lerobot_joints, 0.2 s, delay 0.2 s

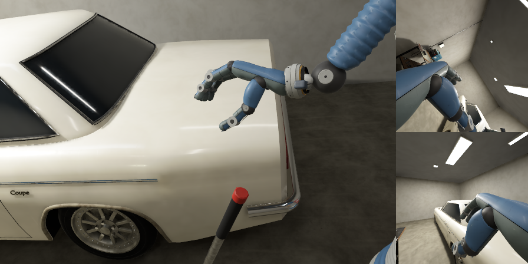R joints 146 -21 -13 114 82 46 8, 747 -498 1274, 64 -44 -63, -4 -84 54, 90, tips 27 17 198, 37 132 200, 7 132 199, -22 134 194. L joints 115 43 39 101 96 -46 -83, 764 100 1299, 3 -99 15, -99 -4 -11, 154, tips 26 17 196, 37 -167 199, 7 -168 200, -22 -169 194. Torso joints 334. Camera 1240 194 1733, -44 -72 -53, -79 59 -15
{"right_j1.pos": 145.9, "right_j2.pos": -20.5, "right_j3.pos": -12.7, "right_j4.pos": 114.0, "right_j5.pos": 81.5, "right_j6.pos": 46.2, "right_j7.pos": 8.0, "right_grip.pos": 58, "right_thumb_x.pos": 26.6, "right_thumb_y.pos": 17.0, "right_thumb_z.pos": 198.0, "right_index_x.pos": 36.9, "right_index_y.pos": 132.4, "right_index_z.pos": 199.9, "right_middle_x.pos": 7.2, "right_middle_y.pos": 132.5, "right_middle_z.pos": 199.1, "right_ring_x.pos": -21.9, "right_ring_y.pos": 133.7, "right_ring_z.pos": 193.7, "left_j1.pos": 115.0, "left_j2.pos": 43.4, "left_j3.pos": 39.3, "left_j4.pos": 100.8, "left_j5.pos": 95.9, "left_j6.pos": -45.9, "left_j7.pos": -82.9, "left_grip.pos": 100, "left_thumb_x.pos": 26.4, "left_thumb_y.pos": 17.3, "left_thumb_z.pos": 196.4, "left_index_x.pos": 37.1, "left_index_y.pos": -167.0, "left_index_z.pos": 198.5, "left_middle_x.pos": 7.0, "left_middle_y.pos": -167.6, "left_middle_z.pos": 199.6, "left_ring_x.pos": -22.1, "left_ring_y.pos": -168.6, "left_ring_z.pos": 193.7, "t1.pos": 333.9}

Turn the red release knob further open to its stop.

{"right_j1.pos": 141.3, "right_j2.pos": -9.0, "right_j3.pos": 5.1, "right_j4.pos": 102.2, "right_j5.pos": 94.3, "right_j6.pos": 59.2, "right_j7.pos": -27.4, "right_grip.pos": 59, "right_thumb_x.pos": 26.7, "right_thumb_y.pos": 16.7, "right_thumb_z.pos": 198.0, "right_index_x.pos": 36.9, "right_index_y.pos": 132.7, "right_index_z.pos": 199.9, "right_middle_x.pos": 7.2, "right_middle_y.pos": 132.6, "right_middle_z.pos": 199.0, "right_ring_x.pos": -21.9, "right_ring_y.pos": 134.3, "right_ring_z.pos": 193.7, "left_j1.pos": 115.0, "left_j2.pos": 43.4, "left_j3.pos": 39.3, "left_j4.pos": 100.8, "left_j5.pos": 95.8, "left_j6.pos": -46.0, "left_j7.pos": -82.9, "left_grip.pos": 100, "left_thumb_x.pos": 26.4, "left_thumb_y.pos": 17.3, "left_thumb_z.pos": 196.4, "left_index_x.pos": 37.1, "left_index_y.pos": -167.0, "left_index_z.pos": 198.5, "left_middle_x.pos": 7.0, "left_middle_y.pos": -167.6, "left_middle_z.pos": 199.6, "left_ring_x.pos": -22.1, "left_ring_y.pos": -168.6, "left_ring_z.pos": 193.7, "t1.pos": 334.4}
